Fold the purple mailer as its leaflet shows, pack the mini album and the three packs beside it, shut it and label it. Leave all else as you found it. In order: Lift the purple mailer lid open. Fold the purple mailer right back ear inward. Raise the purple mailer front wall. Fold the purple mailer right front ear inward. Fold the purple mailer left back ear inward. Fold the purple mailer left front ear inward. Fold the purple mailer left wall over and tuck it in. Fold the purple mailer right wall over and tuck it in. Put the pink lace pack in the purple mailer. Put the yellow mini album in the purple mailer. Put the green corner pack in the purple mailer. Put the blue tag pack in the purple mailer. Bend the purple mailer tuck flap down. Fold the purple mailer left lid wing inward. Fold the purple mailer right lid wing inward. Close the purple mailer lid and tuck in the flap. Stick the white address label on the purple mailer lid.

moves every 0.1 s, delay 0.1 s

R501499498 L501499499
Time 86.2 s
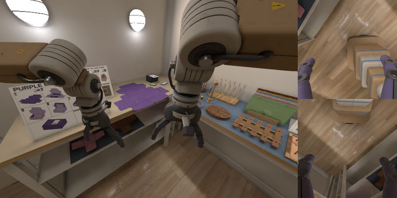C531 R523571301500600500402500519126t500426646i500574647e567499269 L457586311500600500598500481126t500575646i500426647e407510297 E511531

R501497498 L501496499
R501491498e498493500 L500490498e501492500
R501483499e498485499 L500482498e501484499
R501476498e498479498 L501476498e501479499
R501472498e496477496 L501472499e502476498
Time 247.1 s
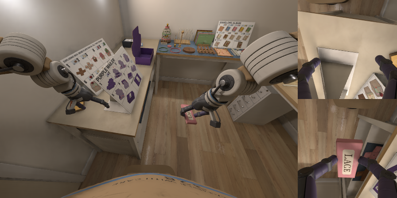C549 R548597309486597521401486499039t500473646i500529646e607510287 L433602324508597521400509500111t500564646i500437647e384520282 E500549

L477507510502495502500
L464511517502492502500
L455514521503490502500
L451516523504489503500
L450517523504488504500
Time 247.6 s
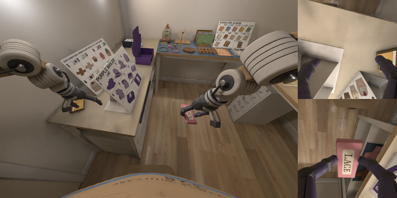C549 R548597309486597521401486499039t500473646i500529646e607510287 L414608333502597525401506486111t500564646i500437647e378526278 E500549

L449517525504488504500e497510499
L449517525504488504500e499510501
L451515524504489504500e501510503
L453515522504489504500e503511505
L460513519504491503500e505510507
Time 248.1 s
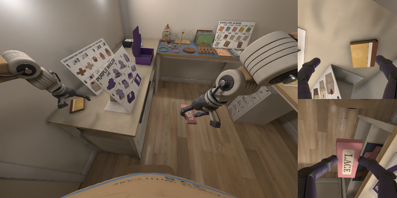C549 R548597309486597521401486499039t500473646i500529646e607510287 L386619347490595530406501465111t500564646i500437647e377531278 E500549

L471509514503493503500
L484503508
L496499502
hold
hold
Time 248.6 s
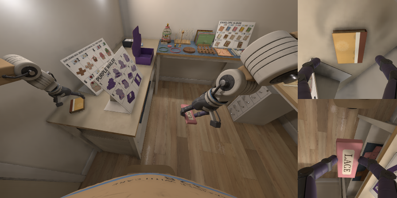C549 R548597309486597521401486499039t500473646i500529646e607510287 L380621350486594531408500461111t500564646i500437647e378533279 E500549

hold
hold
L502498500
hold
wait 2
L498510503
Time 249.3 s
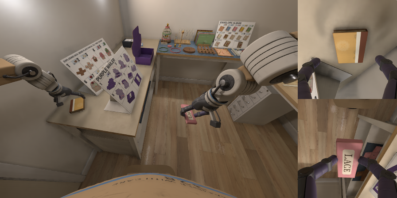C549 R548597309486597521401486499039t500473646i500529646e607510287 L380621350486594531408500461111t500564646i500437647e378533279 E500549

L495522508
L494527510
L495525509
L496523507
L498521505
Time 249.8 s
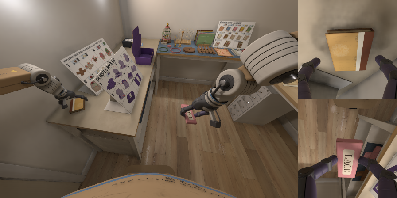C549 R548597309486597521401486499039t500473646i500529646e607510287 L377635355487594531408500461111t500564646i500437647e384541284 E500549

L499512502
hold
hold
Lt500493500i500505500
Lt500487500i500511500
